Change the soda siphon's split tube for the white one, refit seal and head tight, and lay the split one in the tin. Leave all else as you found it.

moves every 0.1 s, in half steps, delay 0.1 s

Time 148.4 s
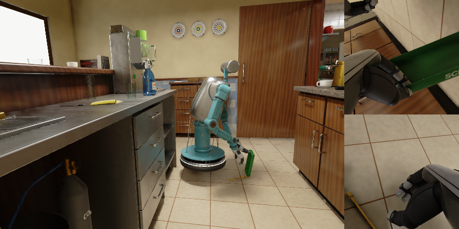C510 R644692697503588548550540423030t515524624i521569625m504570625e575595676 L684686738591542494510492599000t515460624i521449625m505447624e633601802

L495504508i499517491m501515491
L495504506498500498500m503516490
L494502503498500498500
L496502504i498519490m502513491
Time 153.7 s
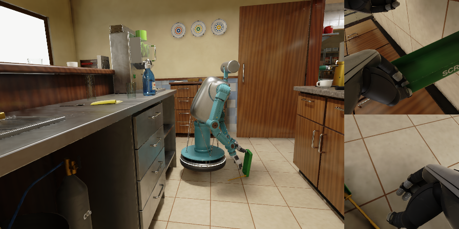C510 R641704696512583554542545421036t515522624i521572625m504572625e580597678 L675683733590544501506487599000t516460624i520448625m505448624e623602803

R494520499504508498500 L504482476508496503500
R496520498504506498500 L504480476508496503500
R494520497504506498500 L502480474508496501500
R496518498502506498500 L504480476508496501500t501470485
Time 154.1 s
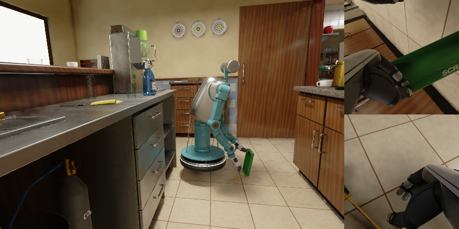C510 R640709696517581556538547420036t515522624i521572625m504572625e584599682 L676678728589546507503480598000t516460624i520448625m505448624e617601798

R496514498502504500500 L504480476506496501500
R498510500502502500500 L502484480506496503500
R498506498500502500500 L501488484e495496484
L499490488502500502500e503498494
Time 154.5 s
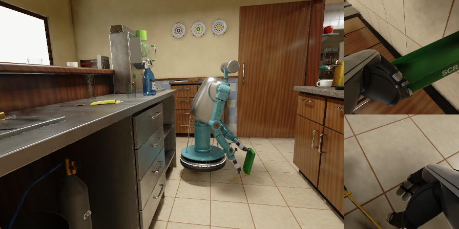C510 R639712695519580556536548420036t515522624i521572625m504572625e586599683 L676675724588547511501475597000t516460624i520448625m505448624e613600793

R500500500 L501494494502500500500e506500497
L500496496e502502498
Le500502500
hold
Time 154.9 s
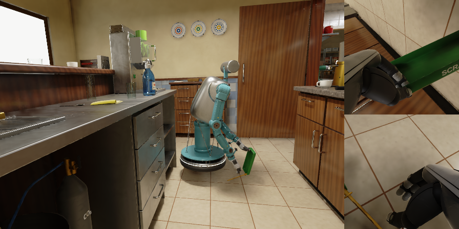C510 R639712695520580556536548420036t515522624i521572625m504572625e586599684 L676674722587547512501474596000t516460624i520448625m505448624e614600793

hold
hold
hold
L500498498
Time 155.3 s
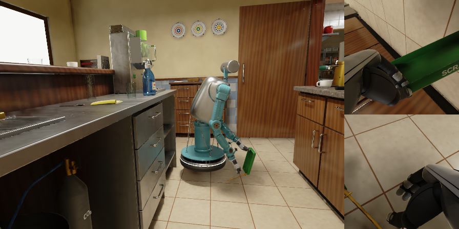C510 R639712695520580556536547419036t515522624i521572625m504572625e586599684 L676674722587547512501474596000t516460624i520448625m505448624e614600793

L500496498e506502503
L498494496500502500500e509502507
L497492494502504500500e507502507
L495490492502504500500e505502508
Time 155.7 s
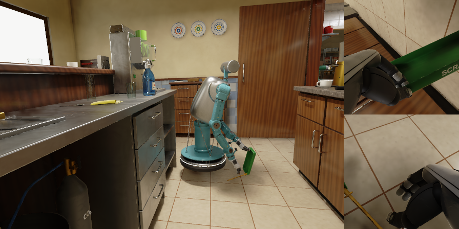C510 R639712695520580556536547419036t515522624i521572625m504572625e586599684 L676673721587547512501473596000t516460624i520448625m505448624e615600794

L493488491500506500500e503502510
L493486489500508500500e503502510
L493484487500508500500e503502510
L491484487500508502500
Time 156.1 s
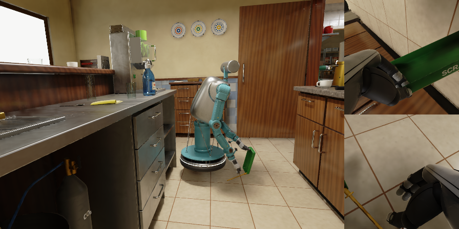C510 R639712695520580556536547419036t515522624i521572625m504572625e586599684 L675671719588547508505473596000t516460624i520448625m505448624e616601795

L491482485500508502500
L491482485500508500500
L491482485500508500500
L489484487500510500500
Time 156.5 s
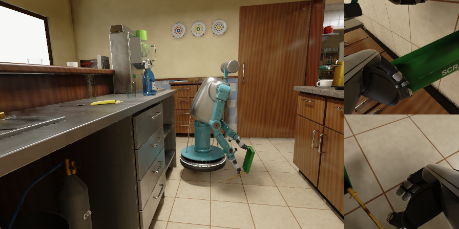C510 R639712695520580556536547419036t515522624i521572625m504572625e586599684 L673667716588548503512472595000t516460624i520448625m505448624e615601797

L489482487500510500500
L491484487500508500500
L491484487500508500500
L491486489500508500500
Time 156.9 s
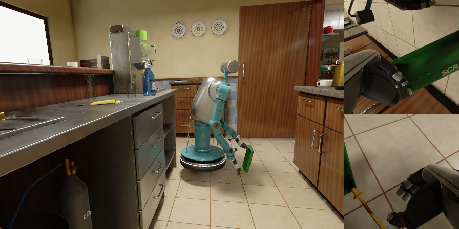C510 R639712695520580556536547419036t515522624i521572625m504572625e586599684 L671664712588548497518472594000t516460624i520448625m505448624e615601798

L491488491500508500500t500470485m500512493
L493490493
L496492494500504500500m499511494
L498494496m496508496
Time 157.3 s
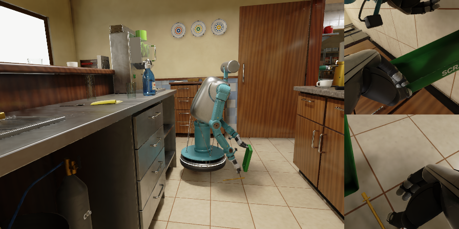C510 R639712695520580556536547419036t515522624i521572625m504572625e586599684 L669662711587548493523472593000t515460624i520449624m508448624e616601799

L498496496500502500500i499517492m497510495
L498496498t502470485m500513492
hold
Lt503470485i497518490m501514491
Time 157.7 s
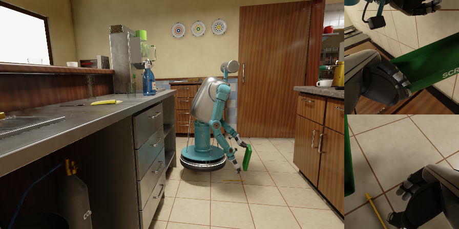C510 R639712695520580556536547419036t515522624i521572625m504572625e586599684 L669661710587548492524472593000t514460624i522449625m504448624e616601799

L500500500m500513492
hold
Li497516491m497511494
Lm496510495
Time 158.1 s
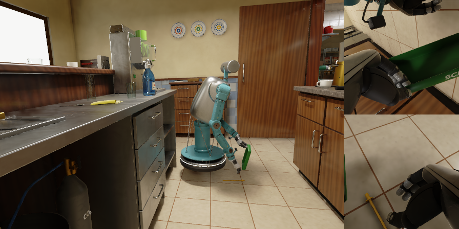C510 R639712695520580556536547419036t515522624i521572625m504572625e586599684 L669661710587548492524472593000t514460624i522450624m509447624e616601799

Lt503470485m498512494
Lt505470485m501514492
hold
hold
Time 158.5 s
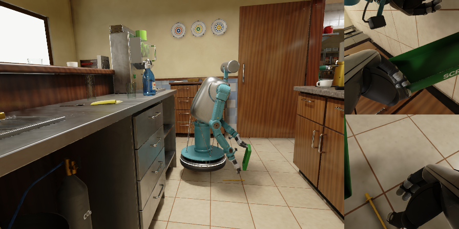C510 R639712695520580556536547419036t515522624i521572625m504572625e586599684 L669661710587548492524472593000t514460624i521449624m506447624e616601799

Li498517492m503515491
hold
hold
Li497519491
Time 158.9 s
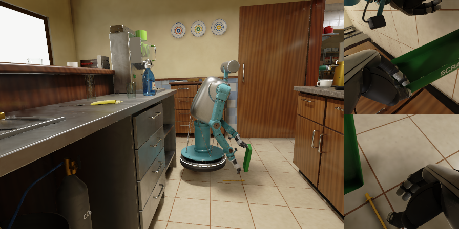C510 R639712695520580556536547419036t515522624i521572625m504572625e586599684 L669661710587548492524472593000t515460624i522448625m502449623e616601799

hold
hold
hold
hold
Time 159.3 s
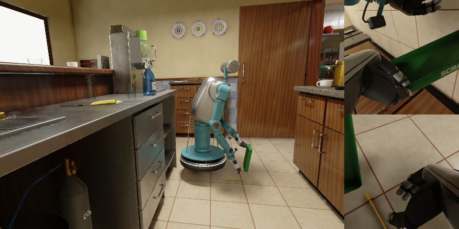C510 R639712695520580556536547419036t515522624i521572625m504572625e586599684 L669661710587548492524472593000t515460624i522448625m502449623e616601799

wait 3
Lt503472486i498516491m503513492
Lt502476489i498514493m503512493
Lt502478491i499511494m502510494
Lt501481492i500510495m502509495
Lt501482493m502508496
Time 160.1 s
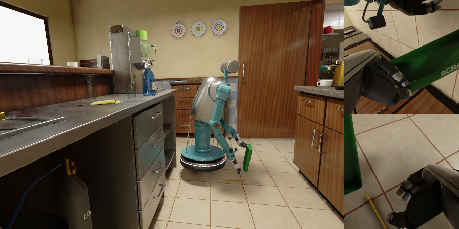C510 R639712695520580556536547419036t515522624i521572625m504572625e586599684 L669661710587548492524472593000t515460624i521448625m502449623e616601799

Lt501483493
Lt501484494i498510496m500506497
Lm501507496
Lt501485494i499509496
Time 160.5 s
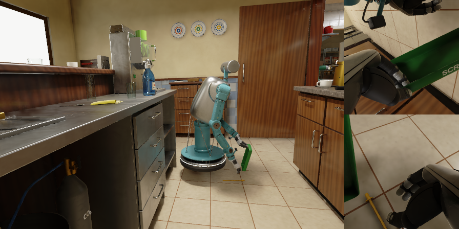C510 R639712695520580556536547419036t515522624i521572625m504572625e586599684 L669661710587548492524472593000t515460624i521448624m504448624e616601799

Li500509497m500507497
hold
hold
Lt500486495i499509496
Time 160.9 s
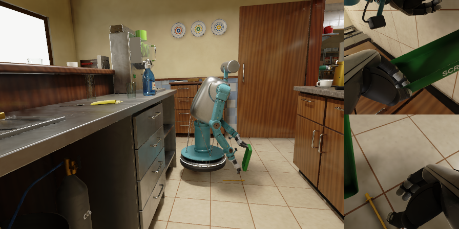C510 R639712695520580556536547419036t515522624i521572625m504572625e586599684 L669661710587548492524472593000t515460624i521448625m504447625e616601799

Lm501507496
hold
hold
hold
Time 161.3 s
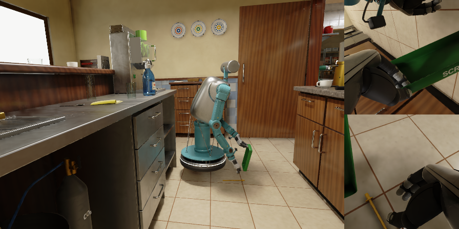C510 R639712695520580556536547419036t515522624i521572625m504572625e586599684 L669661710587548492524472593000t515461624i521448625m505448624e616601799

hold
hold
hold
hold
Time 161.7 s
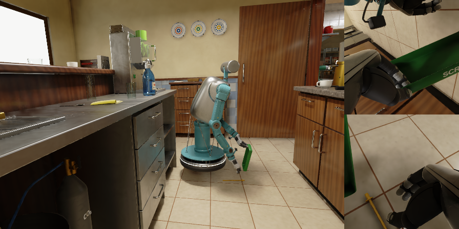C510 R639712695520580556536547419036t515522624i521572625m504572625e586599684 L669661710587548492524472593000t515461624i521448625m505448624e616601799

hold
hold
hold
hold
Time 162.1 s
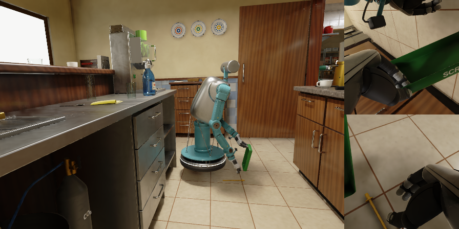C510 R639712695520580556536547419036t515522624i521572625m504572625e586599684 L669661710587548492524472593000t515461624i521448625m505448624e616601799

hold
Lt501485495i499508497
B500500498
B499503490
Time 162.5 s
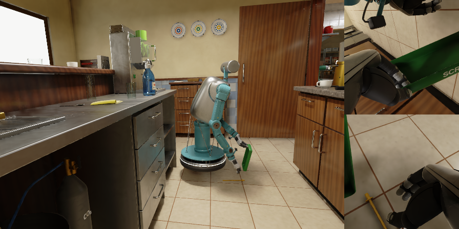C510 R639712695520580556536547419036t515522624i521572625m504572625e586599684 L669661710587548492524472593000t515461624i521448625m505448624e616601799

B499506476
B498510461
B498513448
B498515439
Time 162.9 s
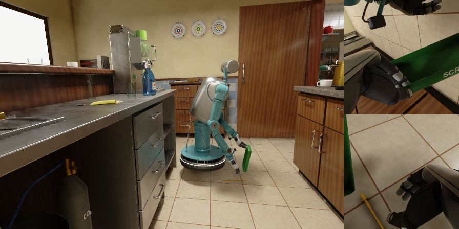C510 R635712693523580555530548417036t515522624i521572625m504572625e581599685 L665661706587548486530472591000t515461624i521448625m505447624e620601798

B498516433
B497517431
B497517432
B498516437
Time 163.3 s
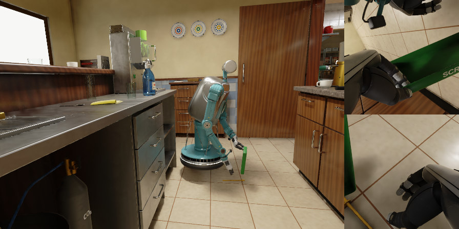C510 R620712687535580548510548413036t515522624i521572625m504572625e565599693 L653661693581548467550472582000t515461624i521448625m505447624e630601793

B498514445
B498511455
B498507468
B499504483
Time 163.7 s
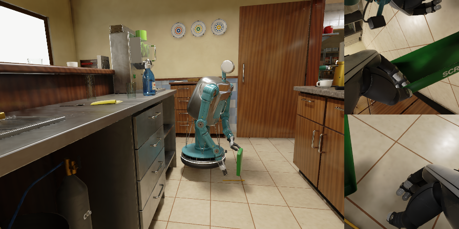C510 R610712686542580542496547412036t515522624i521572625m504572625e556599699 L642661686575548454563472573000t515461624i521448625m505447624e636601789

hold
hold
hold
hold
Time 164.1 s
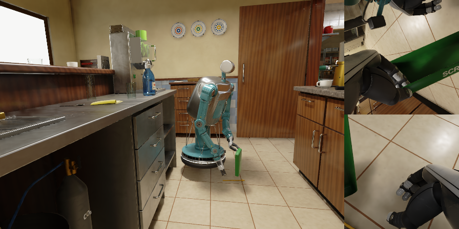C510 R609712686543580541495547412036t515522624i521572625m504572625e556599700 L641661685574548453564472572000t515461624i521448625m505447624e636601788

R502498500 L502500502t502485494i499509496
R502496502500498500500 L504500506
R504494502498496500500 L509502507498498500500
R506494501498494502500 L513504511496498500500
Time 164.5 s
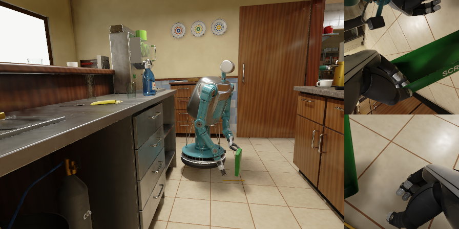C510 R609712686543580541495547412036t515522624i521572625m504572625e556599700 L642661686574548453564472572000t515460624i521448625m505447624e636601789

R508490503498492502500 L517506515496498500500
R510488501498492502500 L520506518494496501500
R512486503498490502500 L524506522494496501500
R514484505498488502500 L528508524494496501500
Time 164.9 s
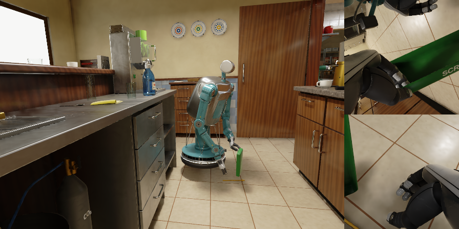C510 R610710686540582542499546411036t515522624i521572625m504572625e554599699 L645662688575547453562475574000t516461624i521448625m505447624e636601792

R516482505498486502500 L532508525492496501500
R519480506498486504500 L533510529492494501500
R518478504496486504500 L535510531492494501500
R516480505496486502500 L535510529492494501500
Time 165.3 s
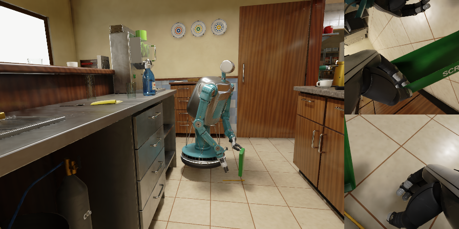C510 R614706687534583544506545411036t515522624i521572625m504572625e552598697 L652664694576545453560479577000t515461624i521448625m505447624e636601797

R516480505496486502500 L535510529492496501500
R519480506498484504500 L537510529492494501500
R521478506498484504500 L537510529492494501500
R519480506496486502500 L537510529492494501500
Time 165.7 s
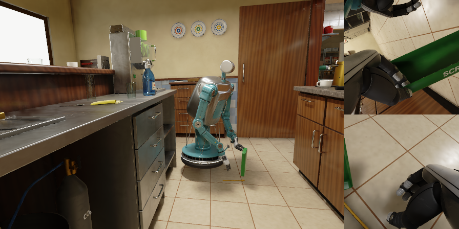C510 R618701689526585545516543411036t515522624i521572625m504572625e550598694 L661667701578543454557484581000t515461624i521448625m505447625e641600802

R516480505496488502500 L537510531490494503500
R514482505498488502500 L537510529490494503500
R514484503498488502500e500500480 L535510529492494501500
R512488503498490502500 L535510529492494501500
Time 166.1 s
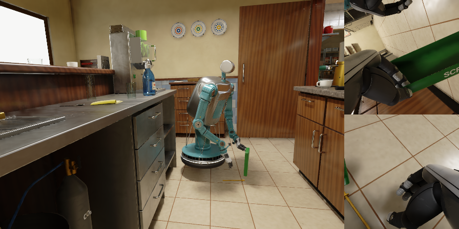C510 R620697690520587545523541412036t515522624i521572625m504572625e550598693 L667669707579541454554490584000t515461624i521448625m505447625e649600805

R508490501498492502500 L535512529492496501500
R508492503500494502500 L530512526492496501500
R506494501500496502500 L526514524494496501500
R504496502 L522516520494496501500i499507497
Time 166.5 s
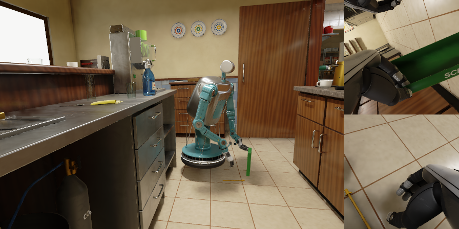C510 R622695690516588546528540413036t515522624i521572625m504572625e550598690 L675671713580539455551495586000t515461624i521448625m505447625e656599806

L517518517494496501500
L511520513494496503500
L507522509496496502500
L505520508
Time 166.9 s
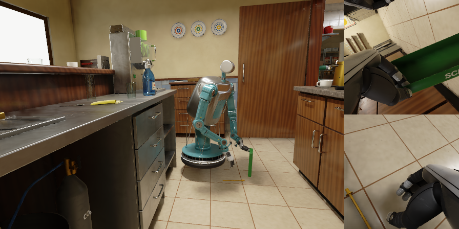C510 R623695690515588546528541413036t515522624i521572625m504572625e550598690 L678675716581538456548499587000t515461624i520448625m505447625e659599804

L501518506498498500500
L498516502496498500500
L496514500
L496512498
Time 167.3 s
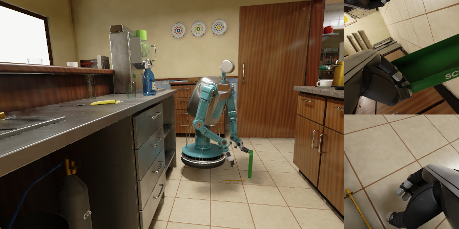C510 R623695690515588546528541413036t515522624i521572625m504572625e550598690 L679679718582537456547501588000t515461624i520448625m505446625e658600800

L498508500
L500504500t503486495i500507497m500509495
L498502500
hold
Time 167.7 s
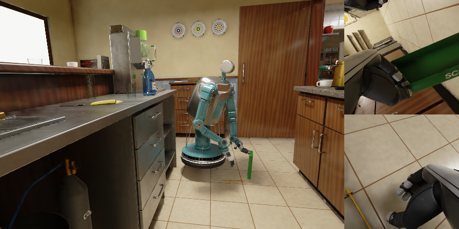C510 R623695690515588546528541413036t515522624i521572625m504572625e550598690 L678681718582537456547501588000t515461624i520448625m505446625e657600797

hold
hold
L500502502
L500502502498500500500
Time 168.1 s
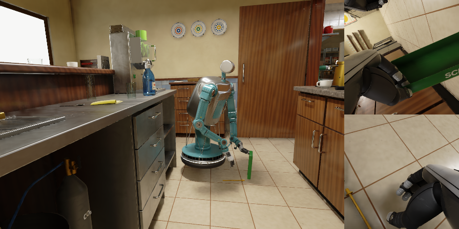C510 R623695690515588546528541413036t515522624i521572625m504572625e550598690 L678681718582537456547501588000t515461624i520448625m505446625e657600797

L498502500
L496504502498500500500
L494508503496500500500
L494510503
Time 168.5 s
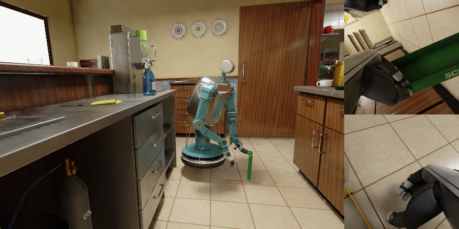C510 R623695690515588546528541413036t515522624i521572625m504572625e550598690 L678682718582537456547502588000t515461624i520448625m505446625e657600796

L494510503496502498500
L494510504
L492510503498502500500
L492510503498500500500
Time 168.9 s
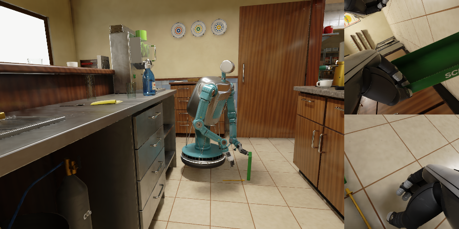C510 R623695690515588546528541413036t515522624i521572625m504572625e550598690 L677685719582535454548504588000t515461624i520448625m505446625e655601791

L492508501498500500500
L492506503
L494504503
L496504502
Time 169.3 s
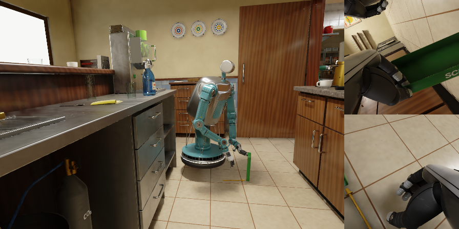C510 R623695690515588546528541413036t515522624i521572625m504572625e550598690 L675686719581535454548504588000t515461624i520448625m505446625e652601787

L496502500498500500500
L498502498
hold
hold
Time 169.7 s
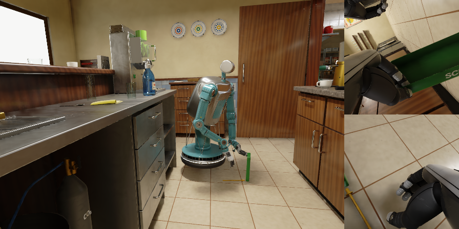C510 R623695690515588546528541413036t515522624i521572625m504572625e550598690 L674687719581535453548505588000t515461624i520448625m505446625e651601785

hold
hold
L500500500500502500500
L500500500500504500500
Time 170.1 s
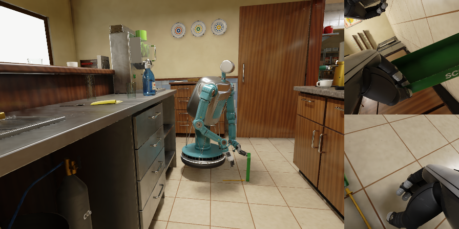C510 R623695690515588546528541413036t515522624i521572625m504572625e550598690 L674687719581535453548505588000t515461624i520448625m505446625e651601784

L500498498500504498500
L500498498500504498500t502486495i500506498m500510494
L500500496502504498500
L502500498502506500500
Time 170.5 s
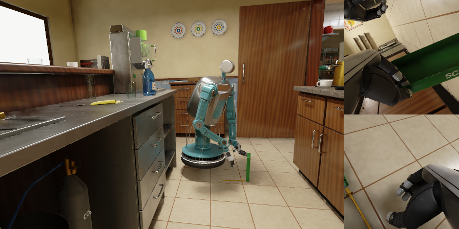C510 R623695690515588546528541413036t515522624i521572625m504572625e550598690 L674687719580534451551504586000t515461624i521448625m505446625e651601785

L502498498500506500500
L500500500500504500500
L498500498500504498500
L498500498
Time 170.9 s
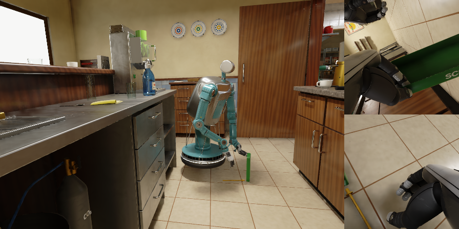C510 R623695690515588546528541413036t515522624i521572625m504572625e550598690 L674687718579534449554503584000t515461624i521448625m505447625e653601785

L498502498500502500500
L496502500
L496502500
L494502501
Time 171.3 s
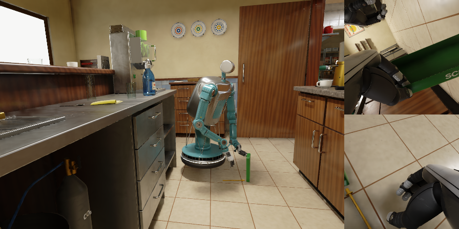C510 R623695690515588546528541413036t515522624i521572625m504572625e550598690 L674688718578534448555502583000t515461624i521448625m505447625e652601783

L494500501
L494500503
L492500503
L490500501
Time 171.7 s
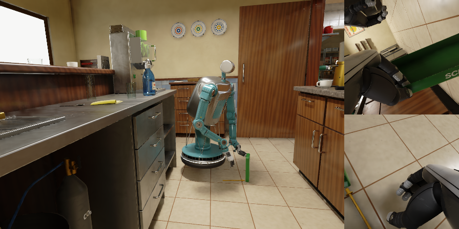C510 R623695690515588546528541413036t515522624i521572625m504572625e550598690 L673688718578534448555503583000t515461624i521448625m505447625e651601783

L490500501
L490500501
L490500501
L490500501
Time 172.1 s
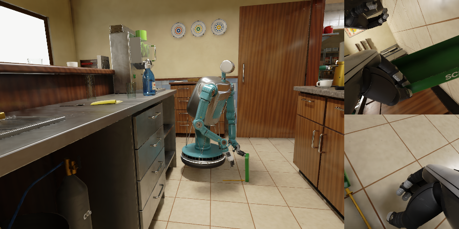C510 R623695690515588546528541413036t515522624i521572625m504572625e550598690 L670688718578534448555503583000t515461624i521448625m505447624e650601783

L490500501
L490500501
L492500501
L494502503
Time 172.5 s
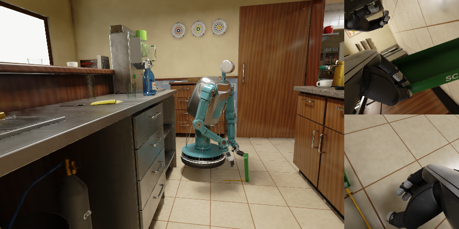C510 R623695690515588546528541413036t515522624i521572625m504572625e550598690 L669688718578534448555502583000t515461624i521448625m505447624e649601784

L496502502
hold
hold
hold
